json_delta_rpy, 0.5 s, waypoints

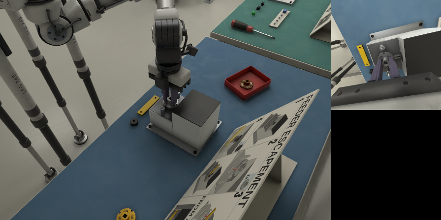R 669 -61 95, -1 0 -100, 97 -23 -1, 18. Camera 895 -547 660, -30 59 -75, 92 39 -5

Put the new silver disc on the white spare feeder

{"arm": {"position": {"x": -0.7, "y": 0.0, "z": -7.9}, "rotation": {"roll": 0.1, "pitch": 0.0, "yaw": 0.0}, "grip": 0.08}}
